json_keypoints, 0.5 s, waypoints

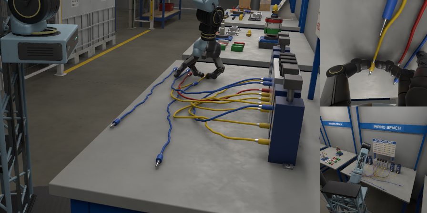R 704 220 848, 3 20 -98, -93 35 4, 8, tips 0 -18 157, 30 117 163, 0 13 158, -30 115 165. Base. Camera 368 -1426 1293, 9 94 -33, 100 -8 4
{"arm": {"points": [700.2, 196.9, 965.6, 716.7, 215.5, 847.4, 690.8, 225.3, 848.6], "thumb": [0.0, -18.0, 156.8], "index": [30.3, 116.8, 162.8], "middle": [0.0, 12.9, 157.9], "ring": [-30.3, 114.8, 164.5]}, "base": [0.0, 0.0, 0.000]}

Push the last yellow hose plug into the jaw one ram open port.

{"arm": {"points": [700.0, 196.9, 1001.3, 713.3, 216.8, 883.3, 694.6, 223.9, 884.1], "thumb": [0.0, -13.5, 155.0], "index": [30.3, 101.8, 172.2], "middle": [0.0, 7.4, 156.2], "ring": [-30.3, 99.3, 174.4]}}
